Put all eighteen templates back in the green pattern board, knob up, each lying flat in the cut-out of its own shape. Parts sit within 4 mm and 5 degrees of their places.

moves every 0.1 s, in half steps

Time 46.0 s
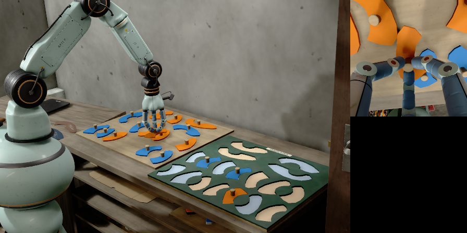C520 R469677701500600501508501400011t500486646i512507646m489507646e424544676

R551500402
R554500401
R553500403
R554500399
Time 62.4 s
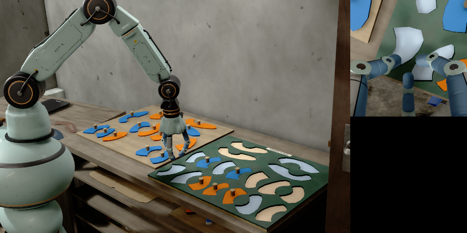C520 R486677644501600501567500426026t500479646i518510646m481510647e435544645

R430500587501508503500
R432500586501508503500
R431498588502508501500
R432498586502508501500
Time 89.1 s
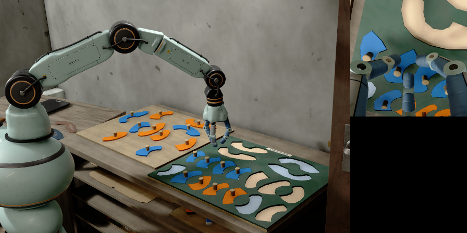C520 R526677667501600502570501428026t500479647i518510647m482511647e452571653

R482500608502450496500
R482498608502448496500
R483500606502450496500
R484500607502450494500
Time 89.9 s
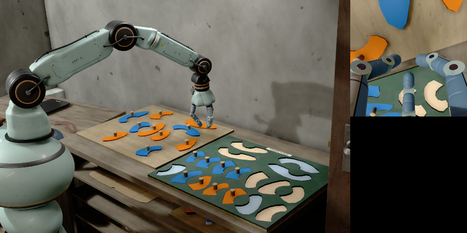C520 R519676713505600504600495497026t500479647i518510647m482511647e446574675

R482500608501450494500
R482502608501450494500
R483502604498452495500
R482504601498456495500
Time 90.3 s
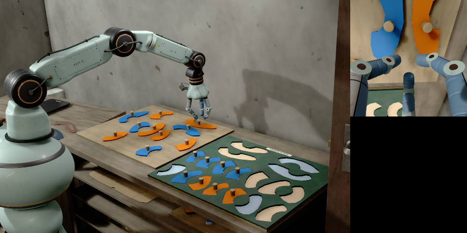C520 R515677734507600505595492530026t500479647i518510647m482511647e443583687

R485508585500464496500
R490514563502476496500
R493514541501486498500
hold
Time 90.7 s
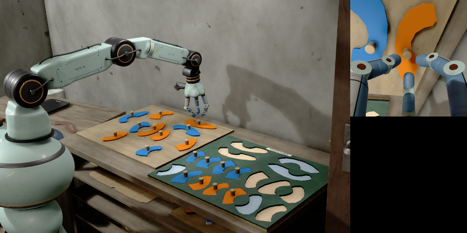C520 R513679748508599506587490548026t500479647i518510647m482511647e441593693

hold
hold
hold
hold
R502502501
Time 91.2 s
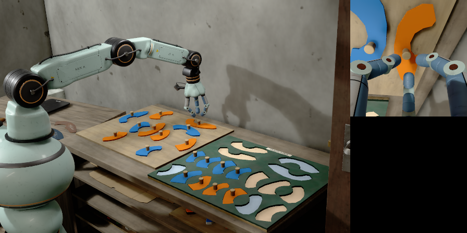C520 R513679748508599507587489548026t500479647i518510647m482511647e441593693

hold
hold
hold
R500522500500498500500
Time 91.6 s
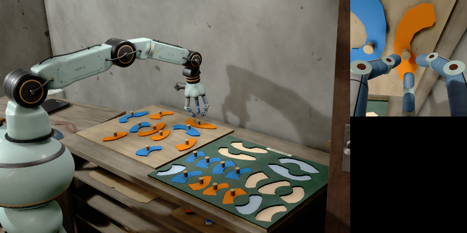C520 R513680748508599507587489548026t500479647i518510647m482511647e441594694

R500542500t500506500i495497500m505497500
R500542500
R500530500t500506500i495497500m505497500
R500514500t500506500i495497500m505497500
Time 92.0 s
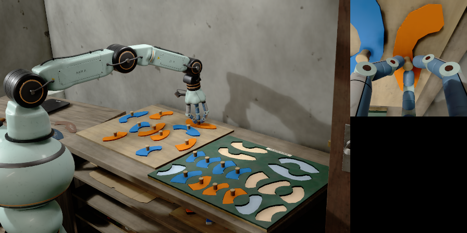C520 R513688748508599507587490549015t500485647i513507647m486508647e441600694

R500506500t500502500i495497500m503498500
Rt500502499i499499499m502498499
Rt500506497i494497496m507495496
Rt500510495i489494493m512492493
Rt500513494i486492492m515491491
R500498500t500512494i486492492m515491491
R500480500
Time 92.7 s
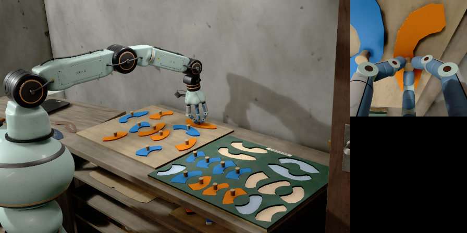C520 R513688748508599507587490549011t500487647i512507646m488507647e441600694

R502462494
R511450470t500508496i490495495m511493494
R522452440
R531466419
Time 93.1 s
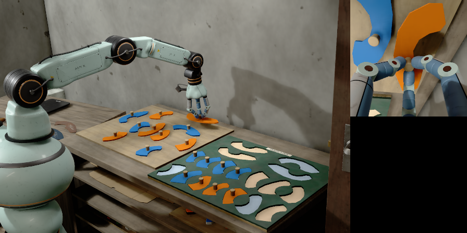C520 R515678742509599507586489549011t500487647i512507647m488508647e442589690

R535484408i489494494
R537496405i490494495
R535498404
R535498404
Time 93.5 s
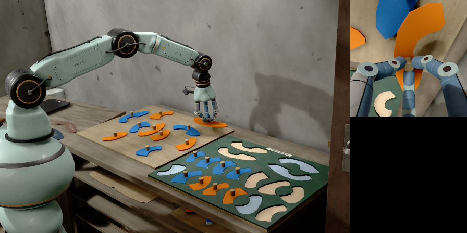C520 R523676721508599507587489549011t500487647i512506647m488508647e446582680

R535500404
R536500402
R537498405
R537500405
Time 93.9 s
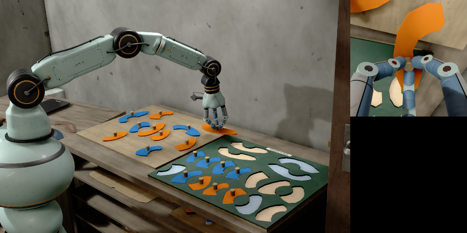C520 R531676700508599507587489549011t500487647i512506647m488508647e451580669

R535500404498500499500
R536500402
R535502404
R533510410
